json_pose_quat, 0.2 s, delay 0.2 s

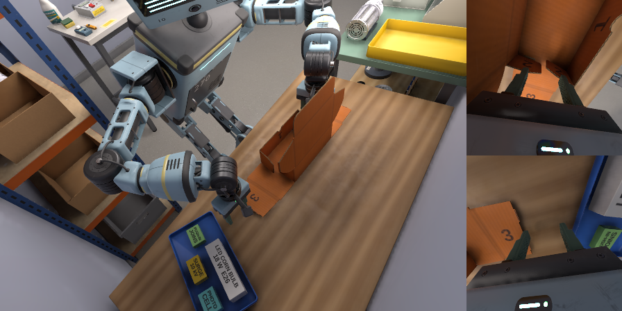R 507 -382 38, 0 -6 -100, -7 -100 6, 60. L 537 55 85, 0 -1 -100, -100 -4 0, 61. Base. Camera 827 -566 776, -50 38 -78, 77 60 -20
{"right": {"position": [0.507, -0.382, 0.038], "rotation": [0.031, 0.999, -0.035, 0.001], "gripper": 0.060}, "left": {"position": [0.537, 0.055, 0.085], "rotation": [0.005, 0.722, -0.692, 0.002], "gripper": 0.061}, "base": [0.000, 0.000, 0.000]}

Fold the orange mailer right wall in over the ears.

{"right": {"position": [0.509, -0.368, 0.019], "rotation": [0.001, 0.999, -0.034, 0.002]}, "left": {"position": [0.541, 0.056, 0.069], "rotation": [0.002, 0.724, -0.690, 0.004]}}
